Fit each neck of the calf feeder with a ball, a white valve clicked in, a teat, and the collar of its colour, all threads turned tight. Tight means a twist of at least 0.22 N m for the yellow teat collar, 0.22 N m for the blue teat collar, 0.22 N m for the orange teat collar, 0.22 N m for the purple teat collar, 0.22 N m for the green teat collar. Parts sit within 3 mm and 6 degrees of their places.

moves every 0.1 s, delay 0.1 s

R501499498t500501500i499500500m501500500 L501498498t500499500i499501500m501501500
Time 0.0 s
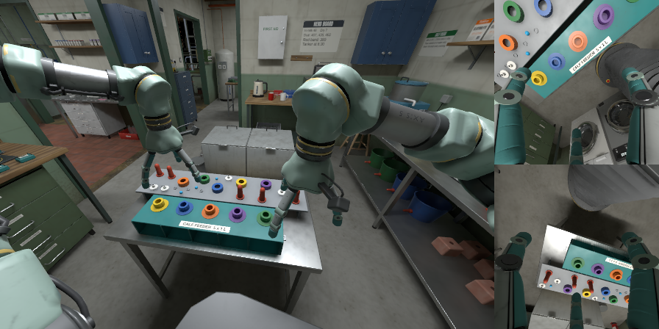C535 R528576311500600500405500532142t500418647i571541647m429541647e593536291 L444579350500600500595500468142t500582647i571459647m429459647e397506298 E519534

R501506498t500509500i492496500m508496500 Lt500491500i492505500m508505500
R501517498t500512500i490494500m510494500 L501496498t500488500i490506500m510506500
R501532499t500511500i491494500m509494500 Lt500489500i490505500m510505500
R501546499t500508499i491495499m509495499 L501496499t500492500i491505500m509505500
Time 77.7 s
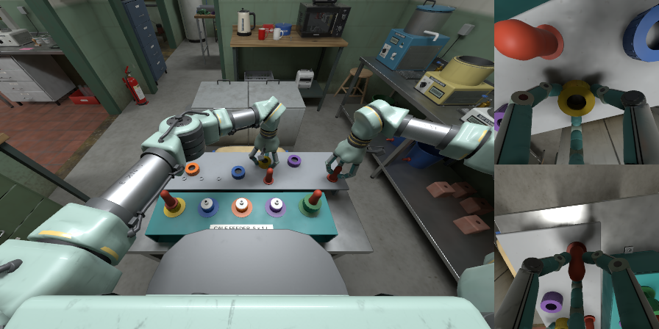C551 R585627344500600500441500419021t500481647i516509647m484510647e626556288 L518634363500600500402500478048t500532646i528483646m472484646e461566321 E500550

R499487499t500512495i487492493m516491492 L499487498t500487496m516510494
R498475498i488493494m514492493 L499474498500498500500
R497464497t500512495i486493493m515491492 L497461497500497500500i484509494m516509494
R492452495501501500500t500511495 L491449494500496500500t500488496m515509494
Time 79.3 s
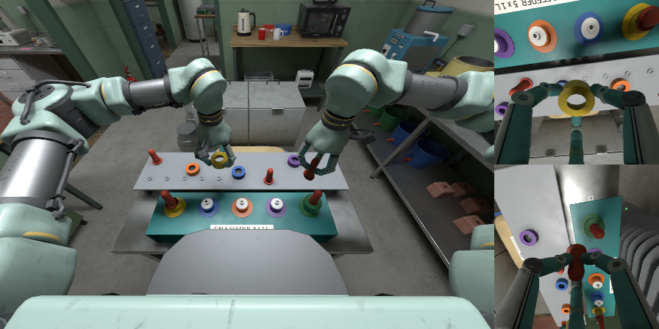C551 R545594322500600501438500422015t500484646i514507645m487507646e614540301 L475601334500600500408500460049t500532646i528483646m472483646e410547316 E500550

R447518470 L441499460499495500500t500490497i487508496m512507496
R456525474500501501500 L441499460499495500500t500491497i488507496
R466529480500502501500 L442499461499495501500i489507496
R480527487 L448499465500495501500m511506496
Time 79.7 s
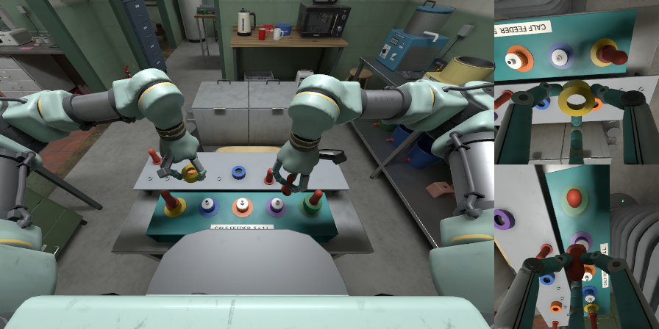C551 R530599313500600500437500422015t500484646i514507645m488507646e599544312 L458601322500600500410500455049t500532646i528483646m472483646e390549304 E500550

R490522493 L456499469500496501500
R498513497 L467499476500496500500i487507496m512507496
L477498483
L487498490499498500500
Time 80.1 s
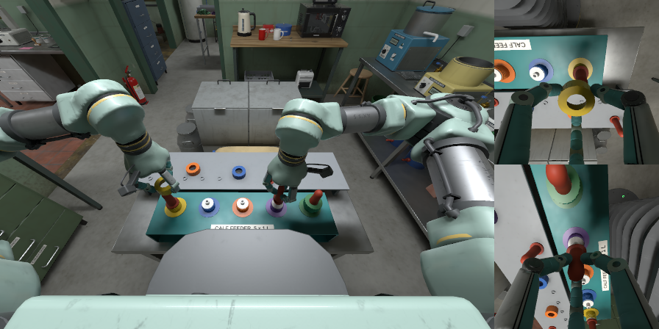C551 R524607310500600500436500423015t500484646i514507645m488507646e594551315 L440601311500600500413500450049t500532646i528483646m472483646e376550290 E500550

hold
hold
L501499499
hold
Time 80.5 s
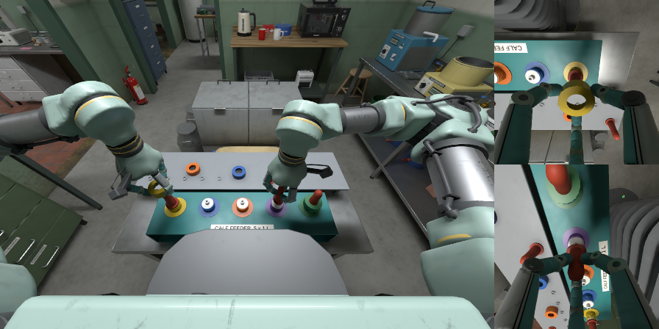C551 R525608310500600500436500423015t500484646i514507645m488507646e594551315 L438601310500600500414500449049t500532646i528483646m472484646e373550286 E500550

hold
hold
hold
R502499499 L503499499
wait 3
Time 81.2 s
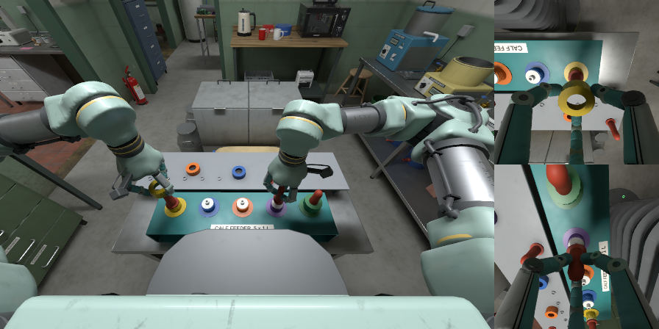C551 R525608310500600500436500423015t500484646i514507645m488507646e595551315 L438601310500600499414500449049t500532646i528483646m472484646e373550286 E500550

hold
R501505499i489493494m513495493
R501510498t501509496i490494495m512495494
R501513498t501508496i491495495m510496494
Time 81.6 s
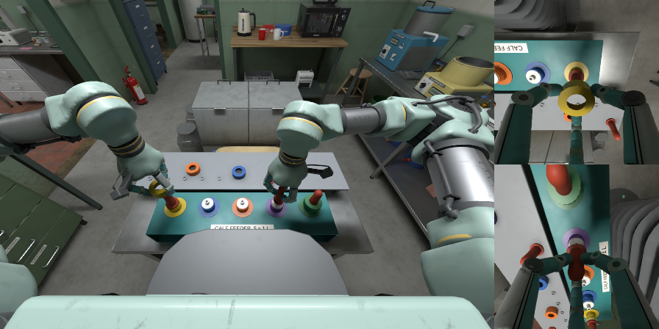C551 R525609310500600500436500423015t500484646i514507645m488508646e595551315 L439601310500600499414500449049t500532646i528483646m472484646e373550286 E500550

R501512499t501507497m509496495 Lt500490497i487508495m513506496
R501511499t501507497i491495496
R501509499t501507497i492495496m508495496
R501509498t501507497i491495496m509495496
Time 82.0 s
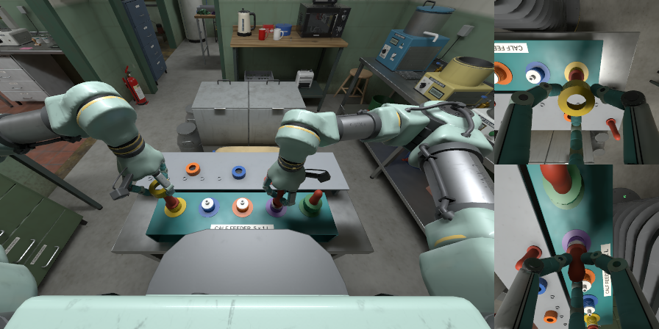C551 R525612310500600500436500423016t500484645i514508645m488508646e595554315 L439601310500600499414500449049t500532646i528483646m472483646e373550286 E500550

R501510499t501508497i490494495m510494495
Rt501507497i491495496m508495496
Rt501507497i491495495m509494495
Rt501508496i489494494m511493494
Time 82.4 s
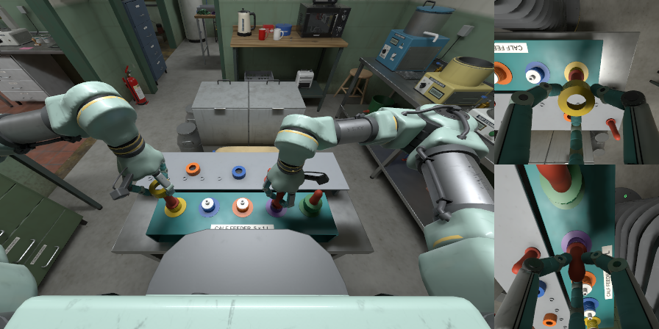C551 R525615310500600500436500423017t500483646i515508646m487509646e595556315 L439601310500600499414500449049t500532646i528483646m472483646e373550286 E500550

Rt501509496i488493494m512492494
Rt501510496i488493494m513492493
Rt501510496
Rt500505498i494497497m507496497 L501501499
R501501498500498500500t500500499i499500500m500500501 L502506499
R501501498500497500500t500498500i501501500m499501500 L502515499
R501501498500496500500t500497500i502501500m498501500 L502524499
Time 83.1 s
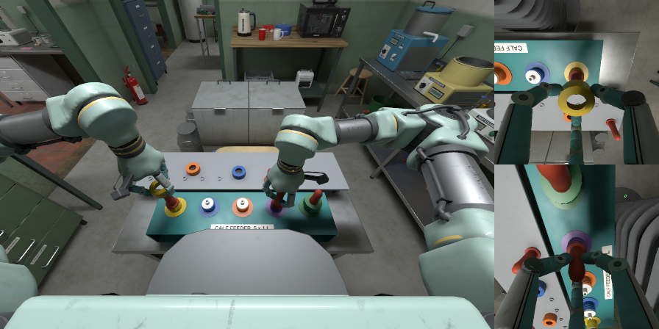C551 R525615310500600500436500423018t500483646i515508646m486509646e595556315 L439601310500600500414500449049t500532646i528483646m472483646e373550286 E500550

R501497499500491500500t500496500i503502500m497502499 L501530499
R501489499500481500500t500492500i507504500m492505500 L500533499
R501475499500468500500t500484501i514508501m484509500 L500533499
R501462499500455500500t500478501i520512501m479511501 L501530499m512507496
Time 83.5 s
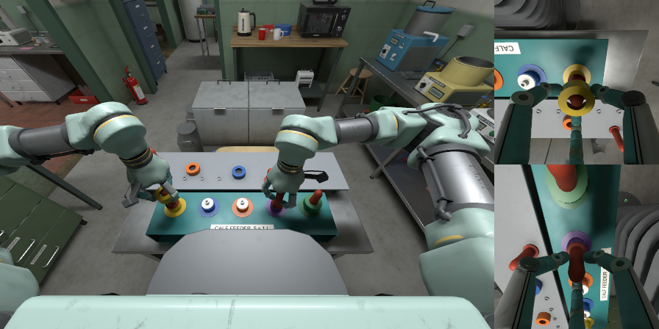C551 R525614310500600500445500417028t500477646i519511646m482512646e595555315 L439611310500600499414500449049t500532646i528483646m472483646e373556286 E500550

R505460509500448500500t500476500i522513500m477512500e506450493 L501525498
R514469527500445500500m484508500 L501518498501500500500
R522481543500446500500i509505500 L501513499
R528492553500446500500t500497500 L501509499
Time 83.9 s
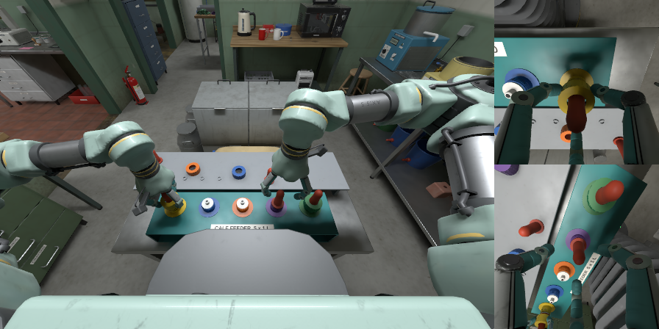C551 R526603313500600500497500400081t500451646i541524646m458524647e597540313 L439620310500600500414500449049t500532646i528483646m472483646e373561286 E500550

R530498557500446500500 L501506500500502500500
R530504558501445500500 L501503499500512500500
R530507559501444501500 L501501499500524500500
R530512558501444501500 L501500499500541500500
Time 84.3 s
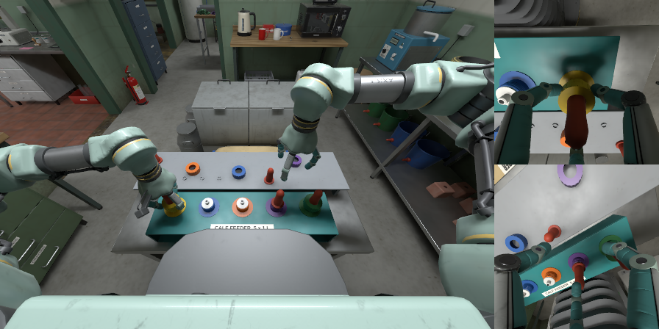C551 R535601332500600499556499417087t500448646i545526647m455526647e601534309 L439623310500600500412500452049t500533646i528483646m472484646e373562285 E500550

R529516558501443500500 L501500499500554500500t500489496i486508495m514507495
R528525555501442500500 L501500499500563500500
R526533551501441500500 L501500499500567500500t500488496e500485503
R521540540501441500500 L501500499500568500500t500487496i484510494m516508495
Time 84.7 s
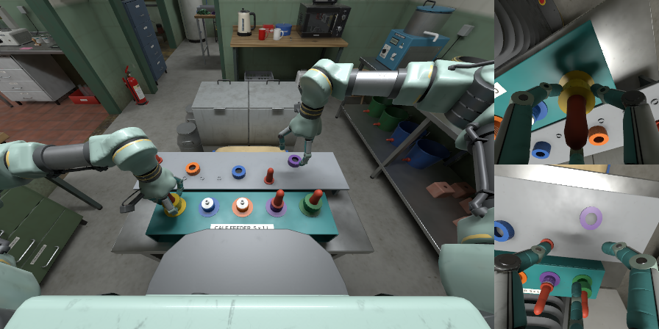C551 R545607353500600499595500469088t500448646i545526647m455526647e600535310 L439623310500600500400500505049t500533646i528483646m472484646e373560286 E500550

R515542528501441500500 L501500499500569500500t500485496i482511493m518509494
R509537515501448500500 L501500499500569500500t500485495
R504528507501456500500 L501500499500570500500
R501516502501471500500 L501500499500570500500t500486496i483510494m516508495e503485503
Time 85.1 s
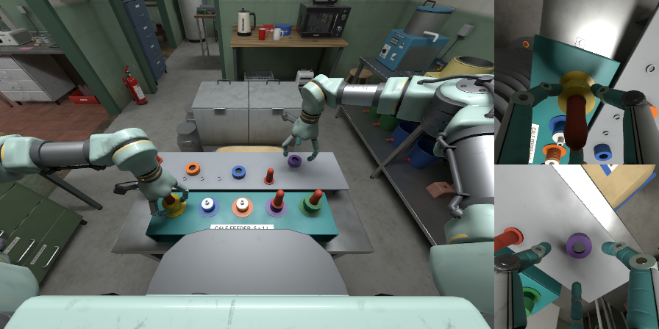C551 R550619363500600499596500528088t500448646i545526647m455526647e596543314 L439623310500600500426500567049t500532646i528483646m472484646e373555287 E500550

R501507499 L501500499500570500500t500487496i484509494m515508495
L501500499500569500500t500488496i485509494
L501500499500569500500m514508495
L501500499500569500500
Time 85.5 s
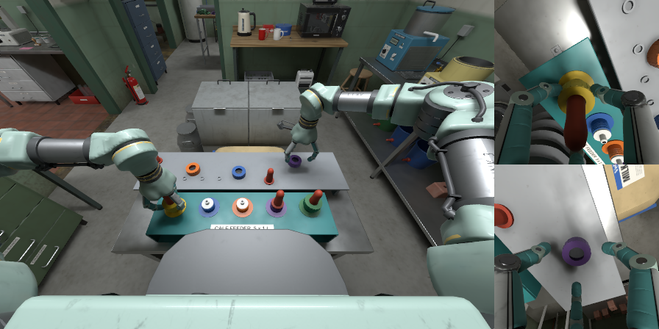C551 R551625365500600500582500557088t500448646i545526647m455526647e596545314 L439624310500600500507500600049t500532646i528483646m472483646e374550287 E500550

L500500499500570500500e505484504
L500500499500570500500
L501500499500569500500
R500499499 L501500499500569500500i484510494m516508494
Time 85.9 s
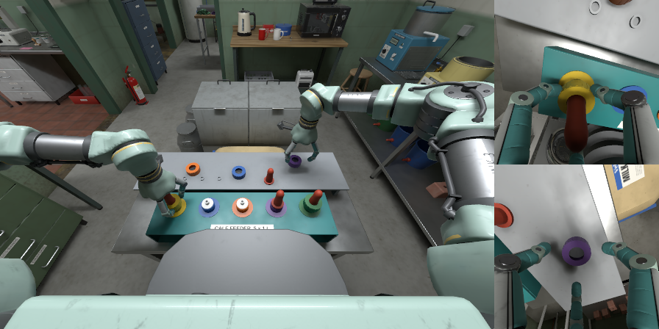C551 R551625365500600500582500557088t500448646i545526647m455526647e596545314 L439624310500600500577500564049t500532646i528483646m472484646e375545288 E500550

L500500499500569500500
L500500499500569500500
L500500499500569500500e507485504
L501500499500569500500
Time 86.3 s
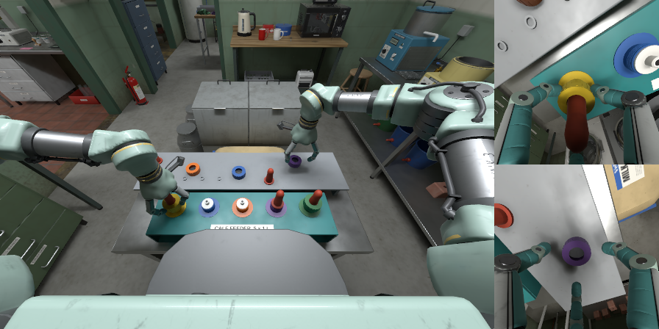C551 R551625365500600500582500557088t500448646i545526647m455526647e596545314 L439624310500600500600500500049t500532646i528483646m472483646e376541289 E500550

L501500499500570500500e506492504
L500500499500570500500
L500500499500570500500e502499502
L501500499500569500500e503500503
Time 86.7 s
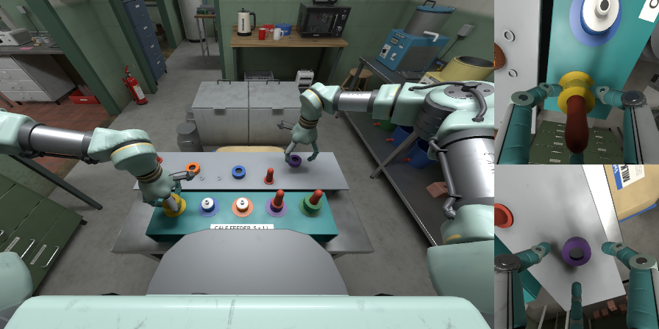C551 R551625365500600500582500557088t500448646i545526647m455526647e596545314 L439624310500600500562500421049t500532646i528483646m472483646e377537290 E500550

L501500499500568500500t500487496i483511493m517508494e501502502
L501500499500564500500e501503502
L501500499500557500500
L501500499500540500500
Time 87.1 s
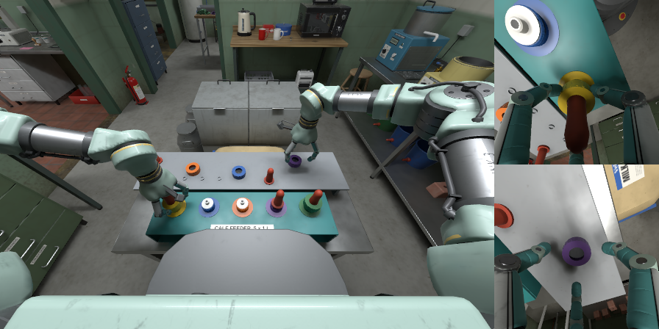C551 R551625365500600500582500557088t500448646i545526647m455526647e596545314 L439624310500600500488500401049t500532646i528483645m472484646e377537290 E500550

hold
hold
hold
L501500499500501500500
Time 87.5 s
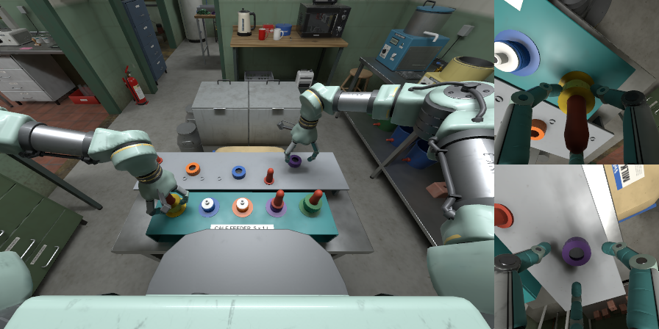C551 R551625365500600500582500557088t500448646i545526647m455526647e596545314 L439624310500600500455500411049t500532646i528483645m472484646e378536290 E500550

hold
hold
R500507499t500508500i494496500m507496500 L501500499500501500500t500493498i491506497m510504497
R500516499t500512500i490494500m510494500 L501500499500503500500t500499500i499501500m501500500
R500521499t500512500i490494500m510494500 L501500499500504500500t500501500i501499500m499499500
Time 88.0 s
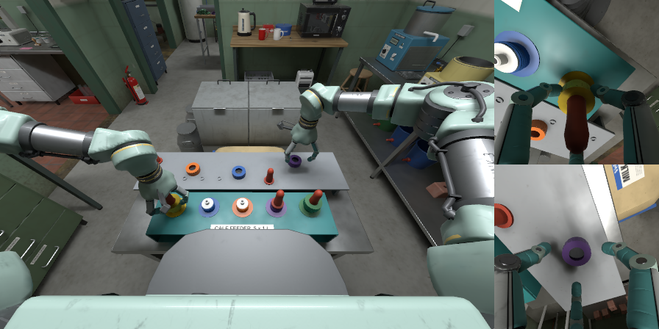C551 R551625365500600500582500557087t500448646i545526647m455526647e596545314 L439624310500600500454500411049t500532646i528483645m472484646e378536290 E500550

R500520499t500512500i489494500m511494500 L501498499t500502500i502499500m498499500
R500515499t500502499i496498499m504498499 L501492499500498500500t500503500i503498500m497498500
R500511498t500508498i489494497m511494497 L501483499500492500500t500503500i503499500
R500506498500499500500t500501500i499499500m501499500 L500469499500486500500
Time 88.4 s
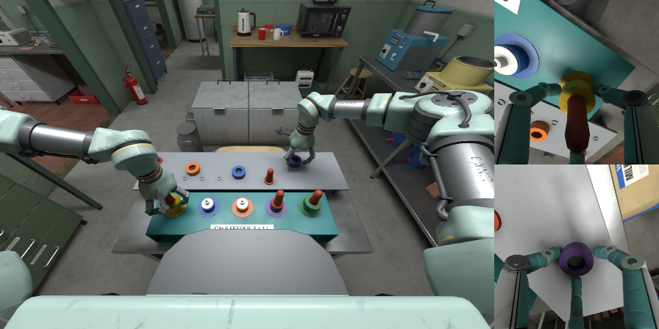C551 R551633365500600500582500557057t500464646i532518647m468518647e595549315 L439624309500600500452500412055t500535646i530482646m469482646e378536290 E500550

R500502498500498500500t500507499i492496498m508496498 L500457500500481500500t500502500i502499500m498499500
R500501498500497500500t500512497i485492495m515492495 L498447503500479500500t500502500
R500500499500496500500t500517495i479488492m521488492 L494445510500478500500i502500500
R501500499500496500500 L483458525500477500500i502500501
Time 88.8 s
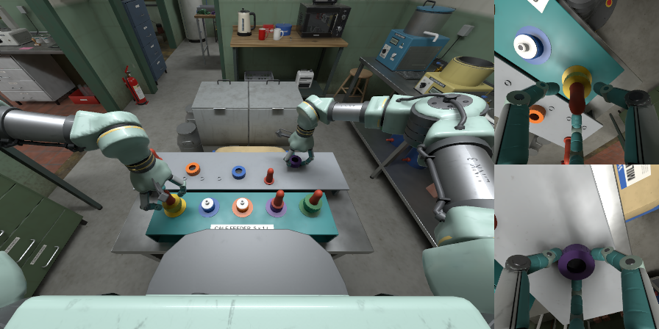C551 R551634365500600500581500559050t500467646i528516646m472517645e595550315 L438611310500600500469500405060t500538646i532480646m467481646e376530286 E500550

R501499499500496500500t500515495 L473475541500477500500
R501494499 L465490552500477500500
R500487499500497500500 L462497557500478500500
R499474499501487500500 L461499557500478501500
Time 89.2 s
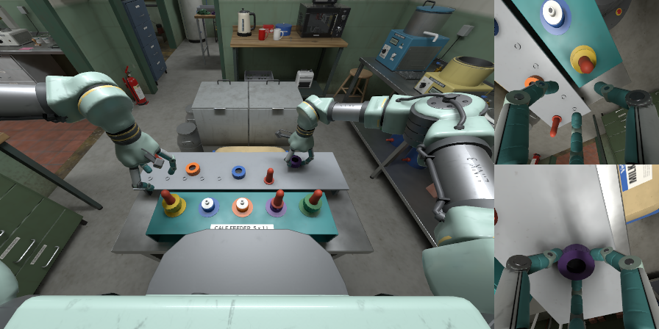C551 R551634365500600500578500562048t500467646i528516646m472516645e594550315 L432601319500600500493500400062t500539646i534480647m466481646e374527282 E500550

R499461496501475500500 L462500557500478501500
R497448490500466500500 L462502556501478501500
R493440483500463500500 L462505556501478501500
R487440472500462500500 L463510556501478501500
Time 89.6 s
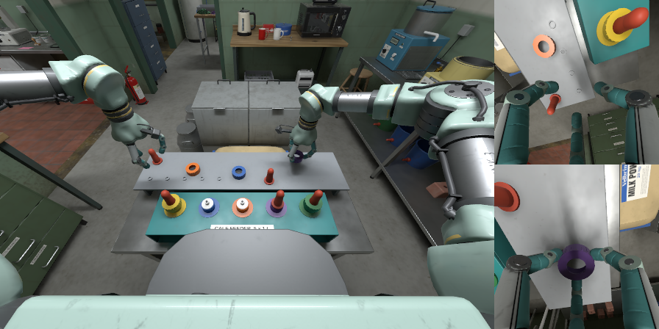C551 R550626364500600500566500575048t500467646i528516646m472516646e596543313 L419601339500600499519499402062t500539646i534480647m466481646e377528285 E500550

R483446462500461500500 L464516554501477501500
R478458451499461500500 L470523546501477501500
R474470443499461500500 L477528535501478501500
R472482438499461500500 L486527521501481500500
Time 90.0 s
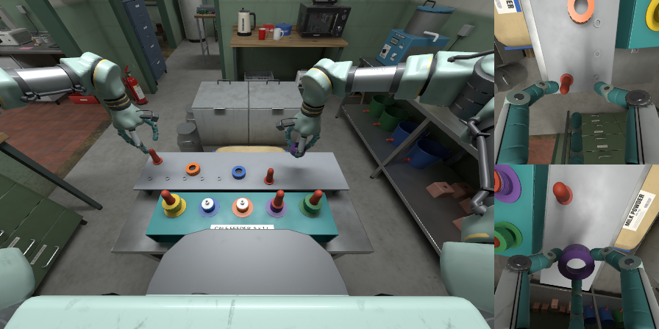C551 R545605353500600501521499598048t500467646i528516646m472516646e599529309 L405606360500600499547499412062t500539646i534480647m466481646e383533294 E500550

R471490436499462500500 L493522510501485500500
R470496435499462500500 L498513503501490500500
R470498436500461500500
R473499442500461500500
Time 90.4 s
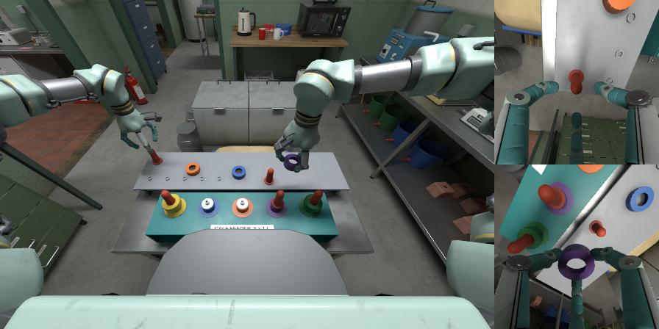C551 R535600332500600500476500597048t500467646i528516646m472516646e599524307 L401614366500600499563499422062t500539646i534480647m466481646e385539298 E500550

R477499449499462500500
R483499461499467501500 L501499499
R488499472499473501500i481490492m519488492
R494499484499483501500
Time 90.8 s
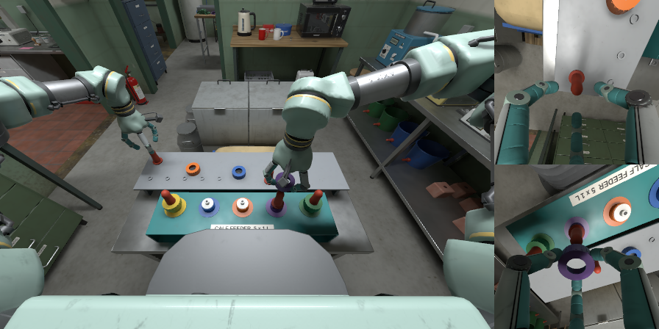C551 R527601314500600501436500577048t500467646i528516646m472516646e594521309 L401615366500600500564500424062t500539646i534480647m466481646e386539299 E500550

hold
hold
hold
R501499499500500500500
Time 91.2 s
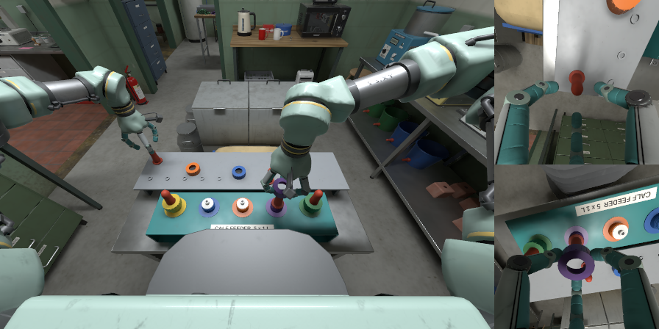C551 R525600310500600500426500567048t500467646i527516646m472516646e592521310 L401615366500600500564500423062t500539646i534480647m466481646e386539298 E500550

hold
R501502499 L501504498t500496500i496502500m504502500
R501507499 L501516498
R501515498 L501525498t500496500i496502500
R501524498 L501527499t500496500i496503500m504502500
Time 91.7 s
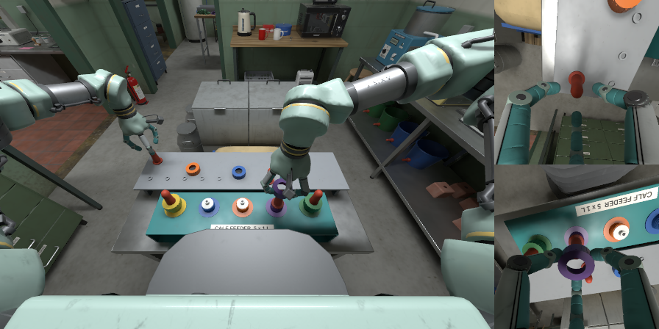C551 R525602310500600500425500567048t500467646i527516646m472516646e592521310 L401618366500600500564500423055t500535646i531482647m469482646e385540299 E500550

R501530499 L501523499t500496500i496503500m504502500
R501534499 L501517499t500496500i496502500
R501533499 L501511498t500496500i495502500m504502500
R501531498 L501505498501498500500t500496500i495502500m504502500
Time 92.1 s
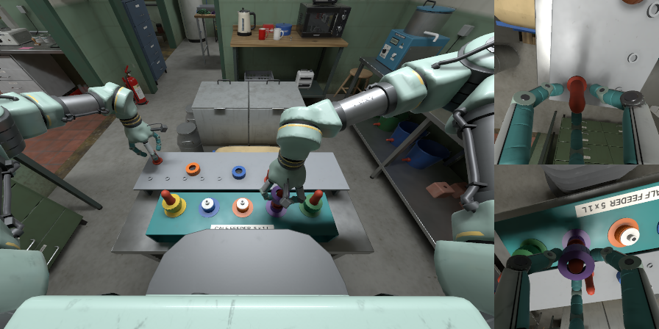C551 R525611310500600500425500567048t500467646i527516646m472516646e591527313 L401626366500600500564499423047t500531646i528484647m473484646e386545300 E500550

R501525498 L501501498500497500500t500496500i496503500m503502500
R501519498 L501499499500496500500t500496501i496503500m503502501
R500514499 L501498499500497501500t500496501i496503500m503502501
R500510499 L501498499500497501500t500496500i495502500m504502500
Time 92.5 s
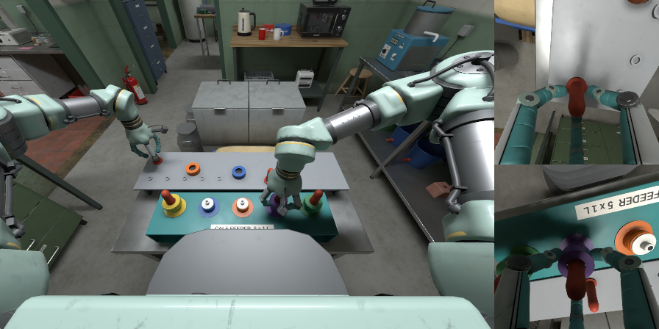C551 R525621310500600500425500567048t500467646i527516646m472516646e590534315 L401627366500600500567499426036t500526647i522488647m477487647e386546300 E500550

R501506499500506500500 L501498499500497500500t500494500i495502500m505503500
R501503499501517500500 L501498499500496500500t500494500i495502500m505503500
R501501499501533500500 L501498498500496500500t500495500i496503500m505503500
R501501499500549500500 L501498498501496500500t500495500i496503500m505503500
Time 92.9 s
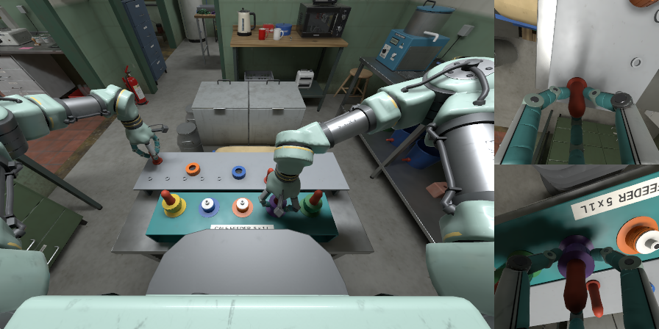C551 R525623310500600500433500574048t500467646i527516645m472516646e589537316 L401627366500600500570500428023t500519647i517490647m482490647e386546300 E500550

R501501499500561500500 L501498499500497500500t500500499i500501500m505503500
R501501499500567500500 L501498499500497500500t500496498i495503498m504503498
R501501498500569500500 L501496499500497500500t500490495i487508493m512507493
R501501498500569501500 L501491499t500486494i483510490m515509490
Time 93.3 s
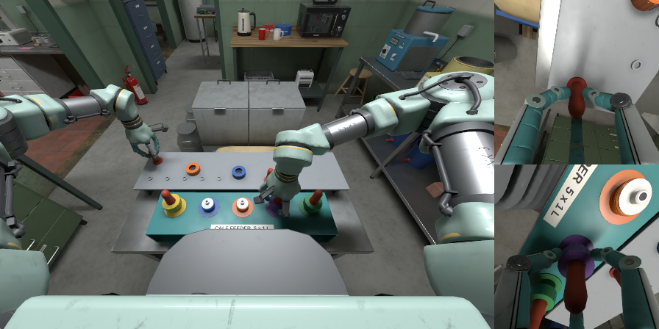C551 R525623310500600500495500600048t500467646i527516645m472516646e591542316 L401627366500600500572500431020t500518647i516491647m485492647e386546300 E500550

R501501498500569501500 L502482498m515508491e503488501
R501501498500569500500 L505471495500501500500e501482498
R501501498500569500500 L514464488
R500501498500569500500 L525461478500502500500
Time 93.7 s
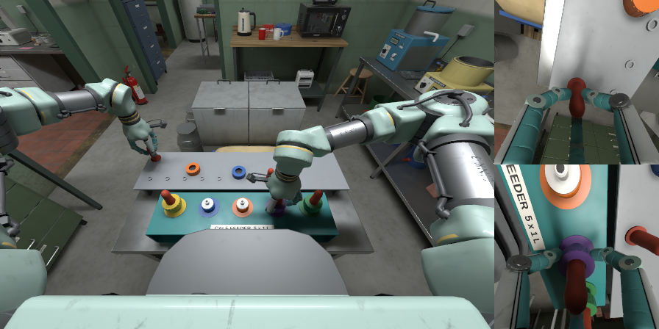C551 R525623310500600500560500580048t500468646i527516645m472516646e593549316 L402623365500600500573500432017t500517646i514491646m486492646e386543299 E500550

R500501498500569500500 L535465469500502500500
R500501498500569500500 L542472462500502500500
R500501499500569500500 L546479459500502500500
R500501499500569500500 L548486458500502500500i486509492
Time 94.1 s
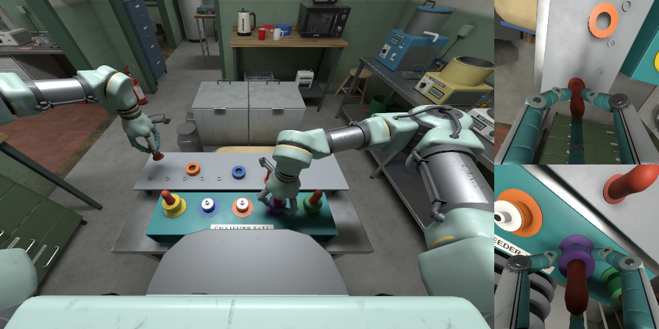C551 R525624310500600500600500503048t500468645i528516645m473517645e594556315 L413611355500600500571500430016t500516646i514492646m486492646e382535294 E500550

R500501499500569500500 L549490458499503500500
R500501499500569500500 L549494458t500488494m515508491
R500501499500569500500 L549496457499502500500m514507492
R500501499500569500500i480490493m518486492 L549497457500502500500t500489495
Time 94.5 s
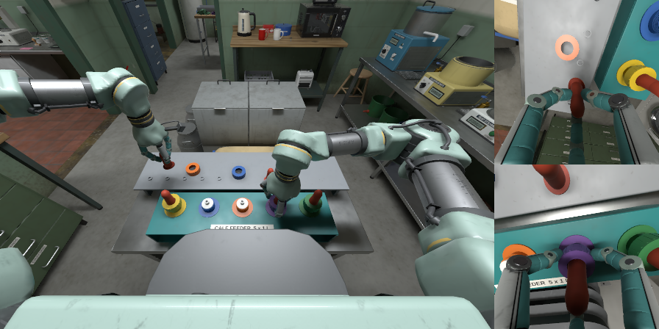C551 R525624310500600500572500430048t500468645i528516645m473517645e595564315 L430608342500600500569500428015t500516646i513492646m486492646e382531293 E500550

R500501499500569500500 L549498457500503500500
R500501499500569500500 L549499457
R500501499500568500500 L549499457500502499500
R500501499500569500500 L549499457500502499500e526495520
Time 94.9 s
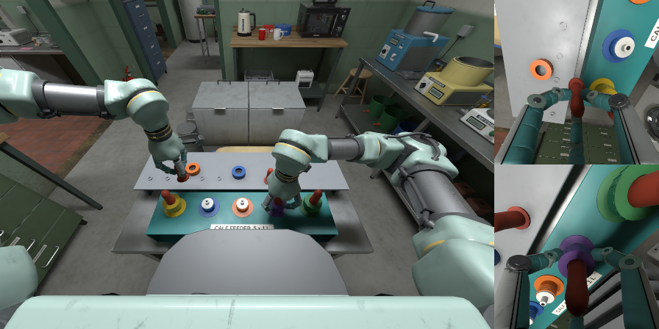C551 R525624310500600500500500400048t500468645i527516646m472516646e594572313 L447608328499600500567501426015t500516646i513492646m487492646e386530296 E500550

R500501499500569500500e497516497 L546499459499502499500
R500501499500569500500e497506499 L542499463499502500500t500487494i485510491m515509491
R500501499500569500500e499503499 L534499470499502500500t500489495i487509493m513508493
R500501499500569500500e499503499 L525500478
